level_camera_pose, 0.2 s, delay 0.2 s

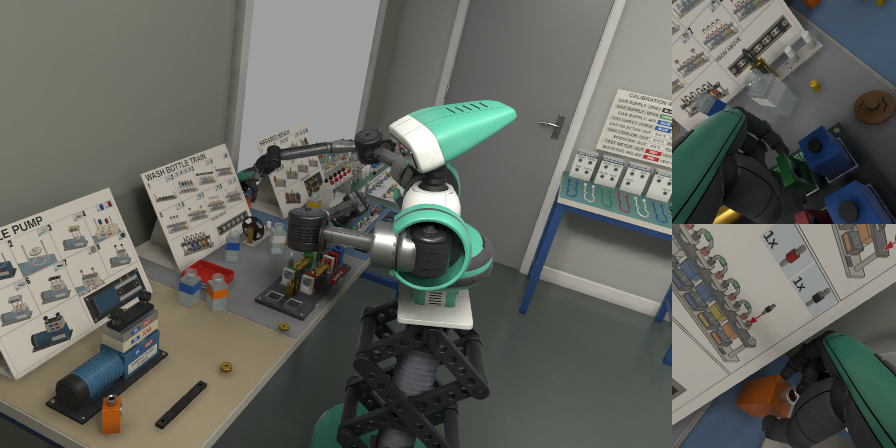R -198 818 1882, 8 97 24, -96 1 29, 27, tips 14 17 125, 15 76 125, 6 43 74, -10 40 66, -22 39 60. L 71 814 1557, -1 100 -1, 91 0 -41, 24, tips 16 -20 124, 16 -73 125, 6 -45 63, -10 -43 56, -22 -42 51. Base. Camera 882, 7 42 91, 99 -17 0
R450705720508597524404501529027t500500500i500500500m500500500r500500500l500500500 L518704639499600499591500459024t500500500i500500500m500500500r500500500l500500500 B500500500

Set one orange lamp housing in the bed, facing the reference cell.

R451705721508597524404500529027l501500499 Lt499501500i499499500m500501510r500503507l501501506
